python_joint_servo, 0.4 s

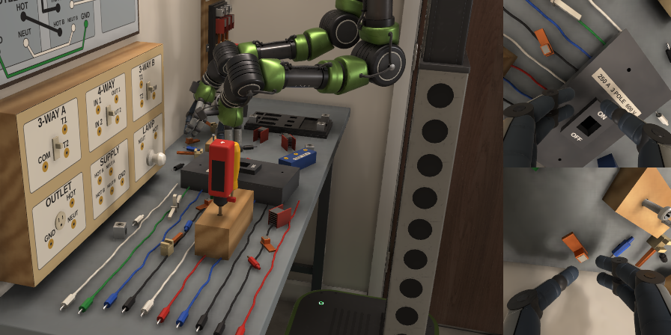R joints -30 10 73 -30 -59 -74, 560 48 893, 26 45 -86, -59 78 23, 21, tips 0 -19 146, 12 19 147, -12 19 146. L joints 39 -14 109 44 -94 88, 365 342 942, 9 -3 -100, 57 -82 7, 31, tips 0 25 145, 12 -23 147, -12 -23 146. Torso joints 799. Base. Camera -35 1703 1492, 22 -90 -38, -97 -25 4
right.servo_j([-0.531, 0.183, 1.269, -0.517, -1.037, -1.284])
right.gripper.move(0.021)
right.move_thumb(0.000, -0.019, 0.146)
right.move_index(0.012, 0.019, 0.147)
right.move_middle(-0.012, 0.019, 0.146)
left.servo_j([0.688, -0.248, 1.904, 0.772, -1.640, 1.540])
left.gripper.move(0.031)
left.move_thumb(0.000, 0.025, 0.145)
left.move_index(0.012, -0.023, 0.147)
left.move_middle(-0.012, -0.023, 0.146)
torso.move(0.799)
base.move(0.000, 0.000, 0.000)

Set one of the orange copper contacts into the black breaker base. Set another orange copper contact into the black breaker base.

left.servo_j([0.753, -0.191, 1.786, 0.593, -1.230, 2.075])
left.move_thumb(0.000, 0.024, 0.145)
left.move_index(0.012, -0.023, 0.146)
